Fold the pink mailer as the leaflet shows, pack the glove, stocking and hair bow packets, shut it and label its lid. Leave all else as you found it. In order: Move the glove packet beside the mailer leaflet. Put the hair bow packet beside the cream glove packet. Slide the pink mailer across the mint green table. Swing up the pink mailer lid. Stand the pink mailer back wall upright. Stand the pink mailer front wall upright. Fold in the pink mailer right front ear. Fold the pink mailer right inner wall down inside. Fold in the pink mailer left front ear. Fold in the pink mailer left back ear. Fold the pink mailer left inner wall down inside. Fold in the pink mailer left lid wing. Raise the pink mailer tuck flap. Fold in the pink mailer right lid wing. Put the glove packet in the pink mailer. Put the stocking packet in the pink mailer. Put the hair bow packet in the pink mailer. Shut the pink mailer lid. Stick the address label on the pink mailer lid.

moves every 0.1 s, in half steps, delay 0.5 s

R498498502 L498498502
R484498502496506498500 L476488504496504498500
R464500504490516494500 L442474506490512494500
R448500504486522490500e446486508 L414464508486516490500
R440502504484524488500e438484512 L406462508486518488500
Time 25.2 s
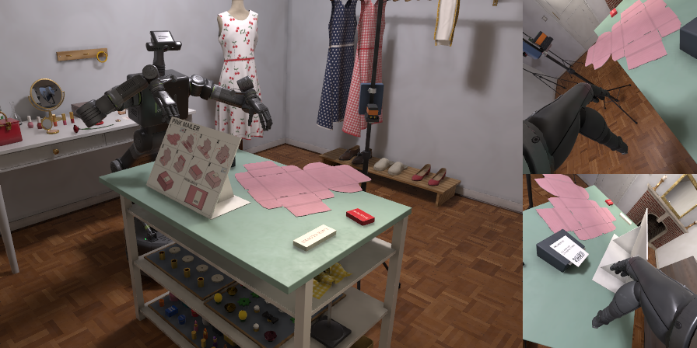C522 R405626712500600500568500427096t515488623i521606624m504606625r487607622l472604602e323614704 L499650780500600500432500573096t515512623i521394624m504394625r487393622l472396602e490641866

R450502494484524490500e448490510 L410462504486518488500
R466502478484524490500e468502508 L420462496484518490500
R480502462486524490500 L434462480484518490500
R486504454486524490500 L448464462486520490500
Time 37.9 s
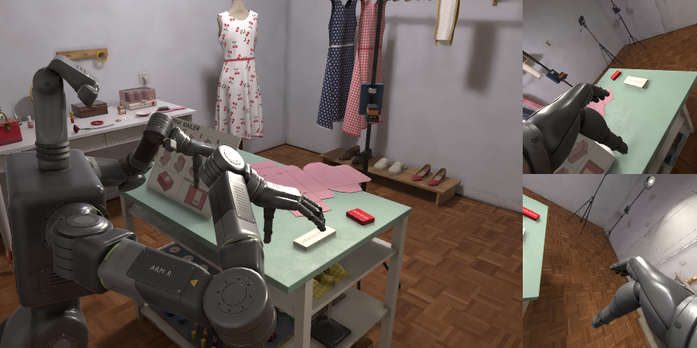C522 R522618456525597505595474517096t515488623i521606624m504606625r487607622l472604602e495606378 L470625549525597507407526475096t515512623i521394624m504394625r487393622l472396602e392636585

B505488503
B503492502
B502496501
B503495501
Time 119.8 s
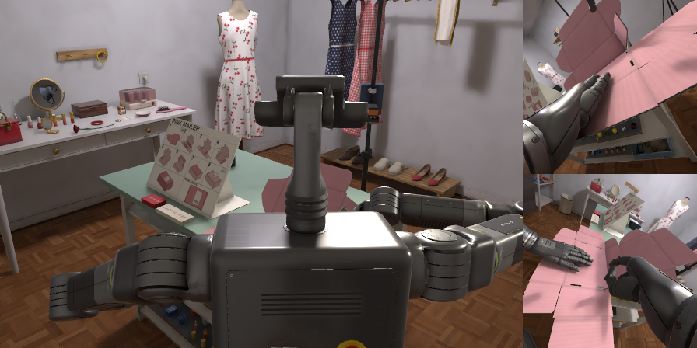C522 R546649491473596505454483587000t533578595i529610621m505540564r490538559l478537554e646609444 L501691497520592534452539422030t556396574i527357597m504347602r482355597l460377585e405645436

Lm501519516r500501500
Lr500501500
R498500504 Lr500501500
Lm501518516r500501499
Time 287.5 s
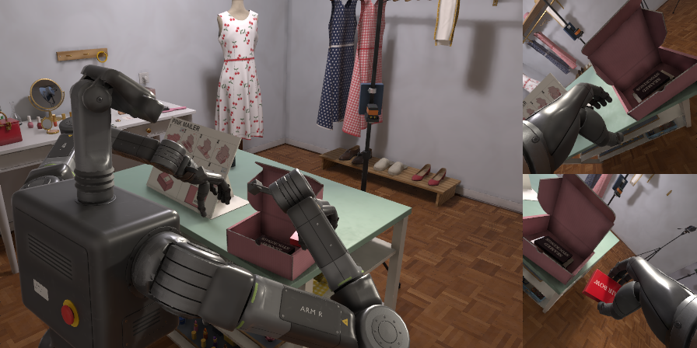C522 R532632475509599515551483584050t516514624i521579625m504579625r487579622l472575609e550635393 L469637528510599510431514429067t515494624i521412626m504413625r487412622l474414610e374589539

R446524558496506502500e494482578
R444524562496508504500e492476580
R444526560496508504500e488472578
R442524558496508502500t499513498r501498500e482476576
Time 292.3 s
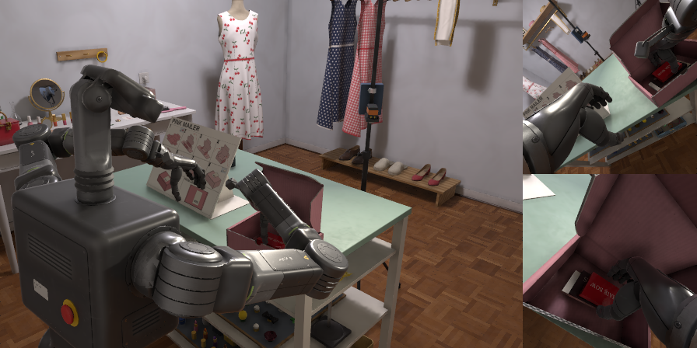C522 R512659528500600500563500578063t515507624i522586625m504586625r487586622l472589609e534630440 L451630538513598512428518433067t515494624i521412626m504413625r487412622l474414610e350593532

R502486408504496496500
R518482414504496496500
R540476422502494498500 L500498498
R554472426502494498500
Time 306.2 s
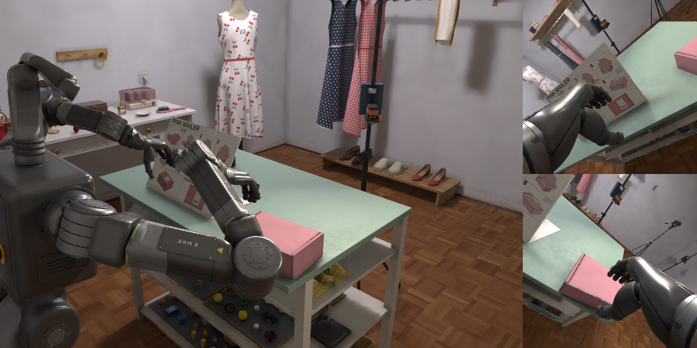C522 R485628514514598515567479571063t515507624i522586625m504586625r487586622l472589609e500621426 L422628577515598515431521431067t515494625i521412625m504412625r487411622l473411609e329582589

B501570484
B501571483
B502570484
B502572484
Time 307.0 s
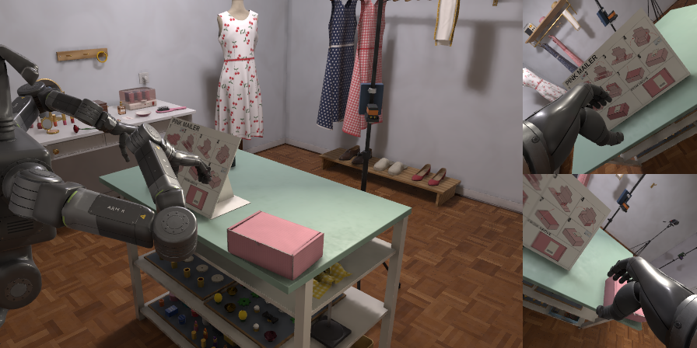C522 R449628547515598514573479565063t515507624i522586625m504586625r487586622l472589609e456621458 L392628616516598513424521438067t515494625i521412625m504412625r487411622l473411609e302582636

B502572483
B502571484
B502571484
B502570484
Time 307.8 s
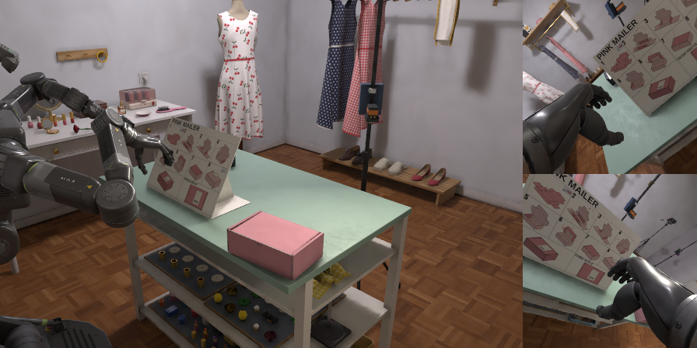C522 R415628587517598512580479557063t515507624i522586625m504586625r487586622l472589609e413621497 L366628661518598512419521446067t515494625i521412625m504412625r487411622l473411609e277582690

B501562486
B501560486
B501557487
B501556487
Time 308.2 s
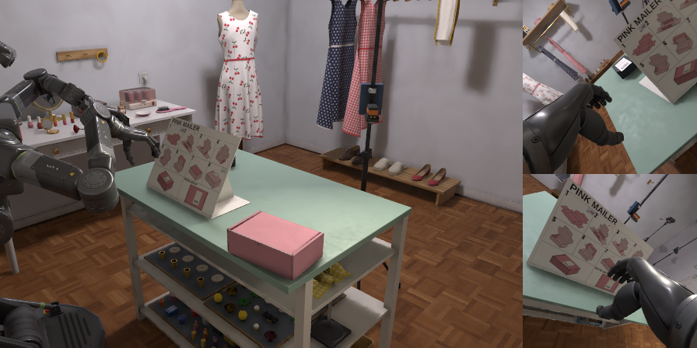C522 R400628606517598511582479553063t515507624i522586625m504586625r487586622l472589609e393621517 L354628683518598511416521450067t515494625i521412625m504412625r487411622l473411609e267582716

B501554488
B501550488
B501548489
B501545490
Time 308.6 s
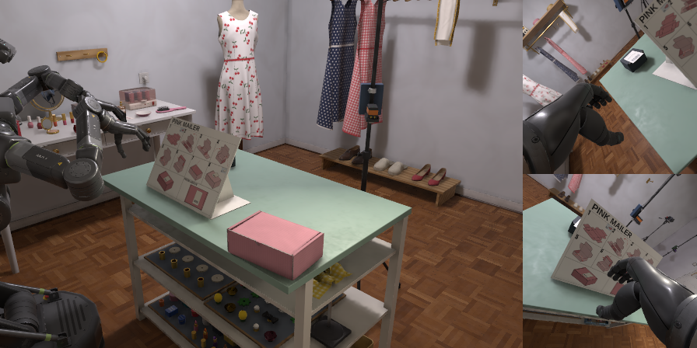C522 R387628625518598510584479549063t515507624i522586625m504586625r487586622l472589609e377621536 L345628703519598510414521454067t515494625i521412625m504412625r487411622l473411609e260582740

B501542491
B501538491
B501536491
B500533492
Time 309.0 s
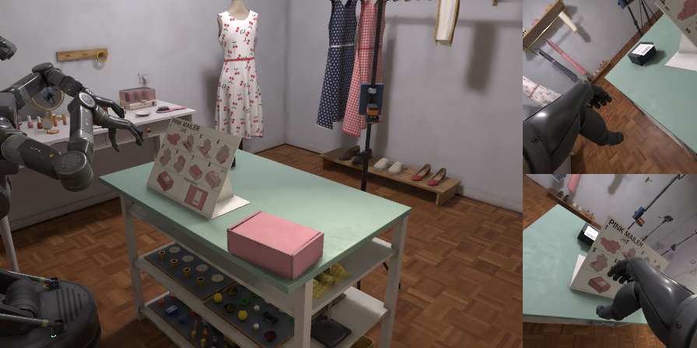C522 R377628641518598510586479546063t515507624i522586625m504586625r487586622l472589609e363621553 L338628721519598509412521457067t515494625i521412625m504412625r487411622l473411609e254582762

B500530493
B500526494
B501522495
B500518496
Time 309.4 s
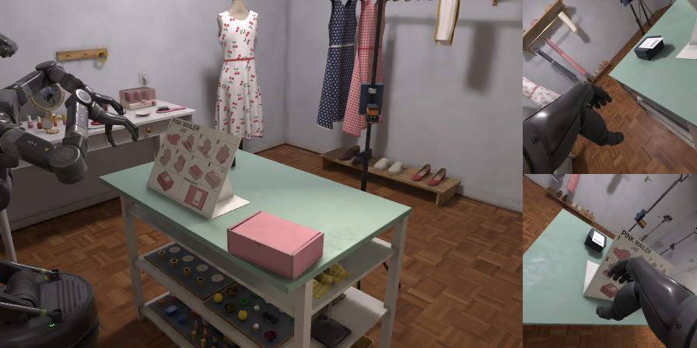C522 R370628654518598509588479544063t515507624i522586625m504586625r487586622l472589609e353621567 L333628735519598509411521460067t515494625i521412625m504412625r487411622l473411609e250582779

B500516497
B500512497
B500508498
hold
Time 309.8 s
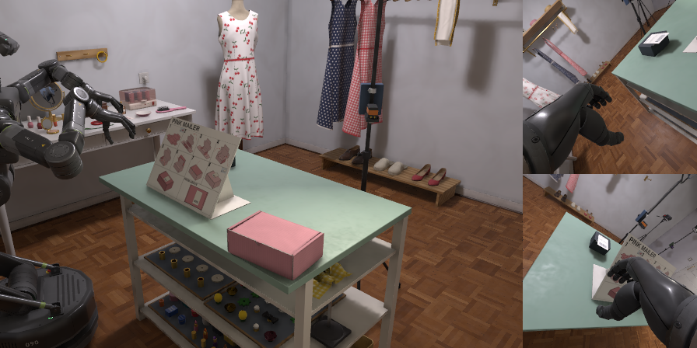C522 R365628663519598509588479542063t515507624i522586625m504586625r487586622l472589609e345621576 L330628745520598508410521461067t515494625i521412625m504412625r487411622l473411609e247582791

B501504500
B504514499
B508529498
B512542497
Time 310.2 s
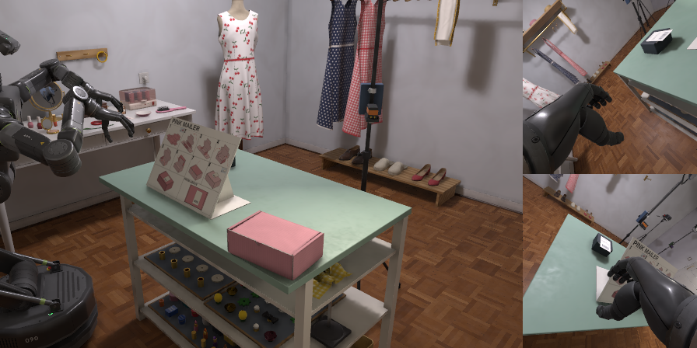C522 R362628667519598509589479541063t515507624i522586625m504586625r487586622l472589609e342621582 L328628750520598508410521462067t515494625i521412625m504412625r487411622l473411609e246582797

B514549497
B514548497
B511539498
R502500486500502500500 B507526499
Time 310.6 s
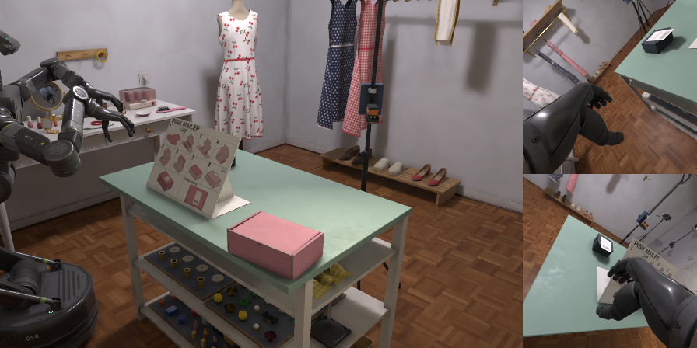C522 R362628669519598510589479541063t515507624i522586625m504586625r487586622l472589609e341621585 L328627751519598509410521463067t515494625i521412625m504412625r487411622l473411609e246582801

hold
R498498486
hold
hold
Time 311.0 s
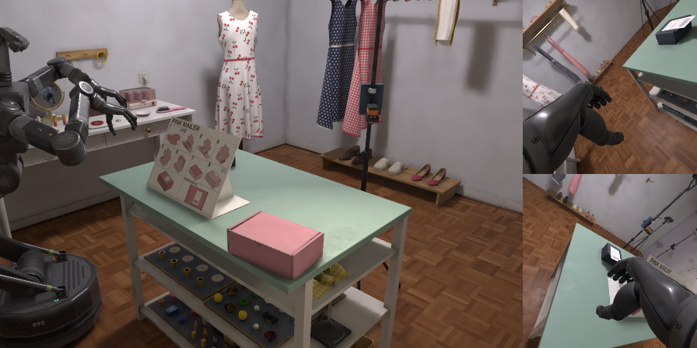C522 R359628693519598508589479540063t515507624i522586625m504586625r487586622l472589609e338621605 L326628776520598507409521463067t515494625i521412625m504412625r487411622l473411609e244583821

hold
hold
hold
hold
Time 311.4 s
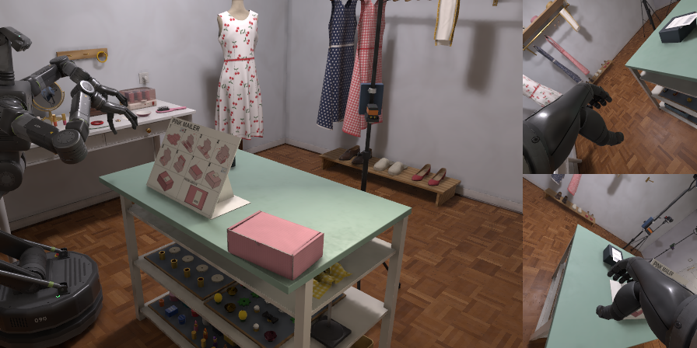C522 R359628695519598508590479539063t515507624i522586625m504586625r487586622l472589609e336620610 L325627777520598508409521464067t515494625i521412625m504412625r487411622l473411609e245582827

hold
hold
hold
hold
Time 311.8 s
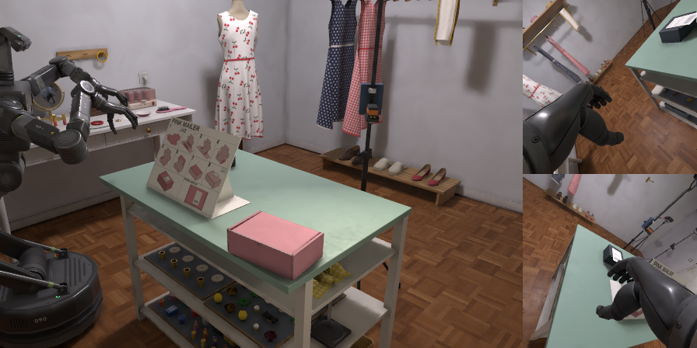C522 R359628696519598508590480539063t515507624i522586625m504586625r487586622l472589609e337621611 L326628778520598508409521463067t515494625i521412625m504412625r487411622l473411609e244582827

R530498510502510492500t500505500i499494500m500495500r500495500l500495500 L498498500
R562498522504518486500
R578498528504522484500t500505500i500495500m500495500r500495500l500496500
R580496528504524482500t500504500i500496500m500496500r500496500l500496500
R578496528504524480500t500499500i500499500m500499500
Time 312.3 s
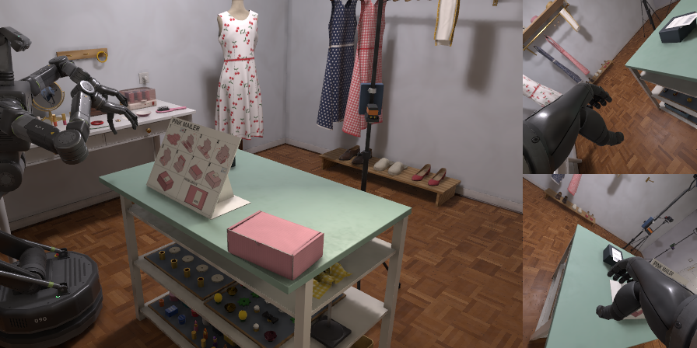C522 R359628695519598508590479539063t515507624i522586625m504586625r487586622l472589609e337621611 L326628778520598508409521463067t515494625i521412625m504412625r487411622l473411609e244582828

R578498528504524480500t501514498i500492499m500496499
R578498528504524482500t500502500i500499500m500499500e514500548
R578496528504524482500t500511499i500494500m500496500e514496550
R578496528504524480500t499496501i500503501m500500501e512498552
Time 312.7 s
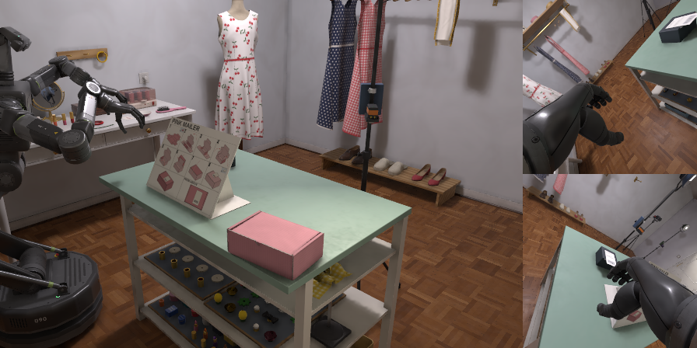C522 R369628699527596508591472530054t515512624i521580625m504581625r487581622l472583609e339622616 L326628778520598508409521463067t515494625i521412625m504412625r487411622l473411609e244582828

R574498526504522482500m500501500e510502552
R546498516502514488500
hold
hold
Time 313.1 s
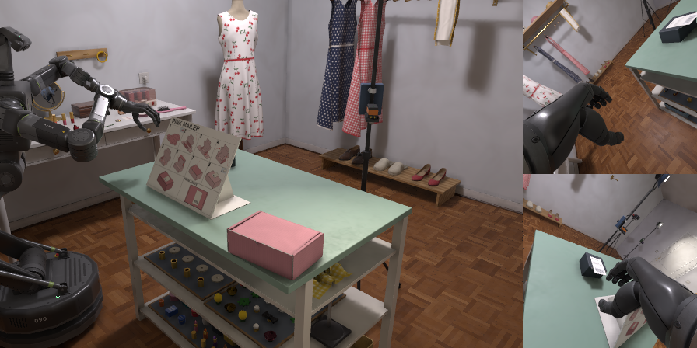C522 R386628705539592504591461513041t516520624i521575625m504577625r487578622l472580609e342623626 L326628778520598508409521463067t515494625i521412625m504412625r487411622l473411609e244582828

hold
R498498498
R500498500
hold
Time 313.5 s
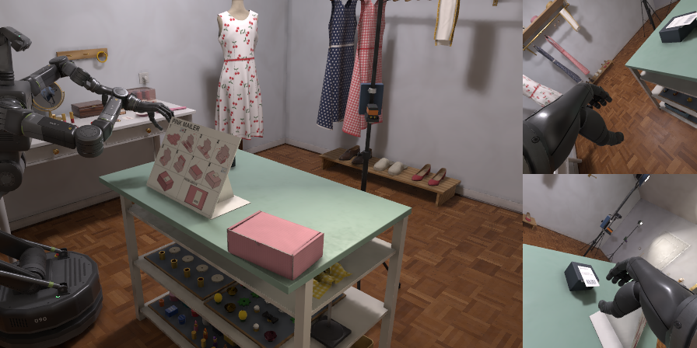C522 R401627710549587499587451500045t515517625i521577626m504578625r487578622l472580609e344623635 L326628778520598508409521463067t515494625i521412625m504412625r487411622l473411609e244582828

R504506498496498494500t500506500i500494500m500495500r500494500l500496500
R516522494490494484500
R524536490484492476500t500506500i500494500m500495500r500494500l500496500
R528540490480490472500t500501500i500498500m500499500l500495500
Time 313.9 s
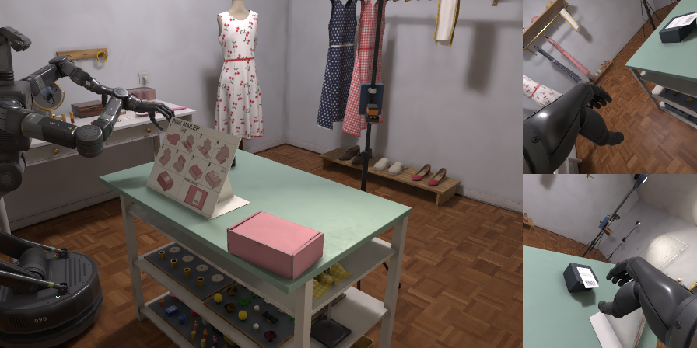C522 R401627710550587499587450499046t515516625i521577626m504578625r487578622l472580609e344623635 L325628778520598508409521463067t515494625i521412625m504412625r487411622l473411609e244582828

R528540492480490472500t501512497i500492498m500497499
R528538490480490472500t500501500i500499500m500498500l500499500
R528542490482490472500t501507498i500496499m500498499l500499500e492514480
R530546490482488472500t500495501i500503501m500499501
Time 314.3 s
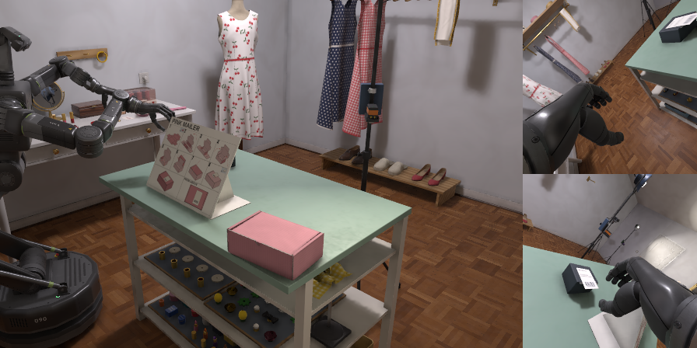C522 R403629710554584497584446502038t515520625i521573626m504574625r487574622l472577609e344624634 L325628778520598508409521463067t515494625i521412625m504412625r487411622l473411609e244582828

R534552490484490474500
R534556492492494474500
R538560494500496474500i500501500
R548564496506498478500e490534528
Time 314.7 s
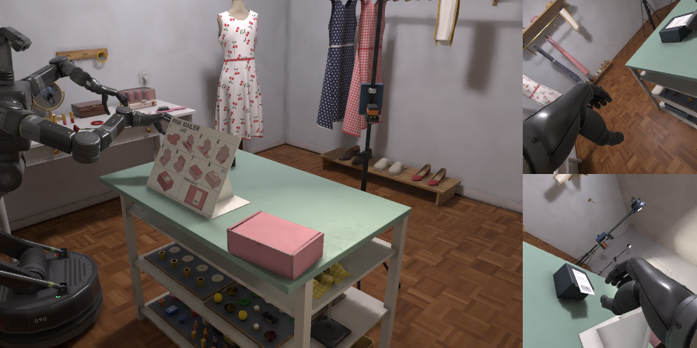C522 R410637708570571491572432516026t515528623i521567625m504571625r487571622l472573609e342628630 L326628778520598508409521463067t515494625i521412625m504412625r487411622l473411609e244582828

R560554496508500484500e496524538
R566534498e504510542
R564514498e508500540
R558500498e508492536
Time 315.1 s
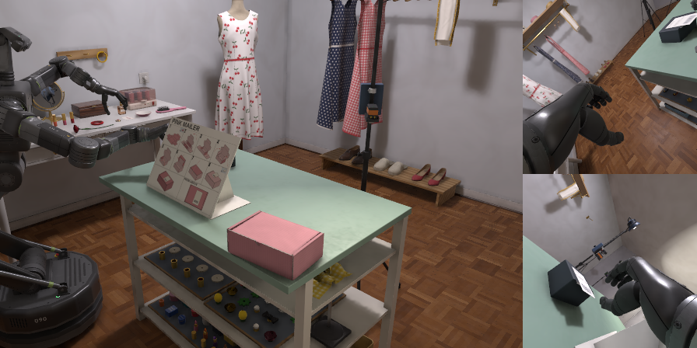C522 R417647706582556488556422528031t515524624i521569626m504570626r487571622l472572609e340632628 L325628778520598508409521463067t515494625i521412625m504412625r487411622l473411609e244582828

R542498496e506494526
Re504496514
hold
R498494500
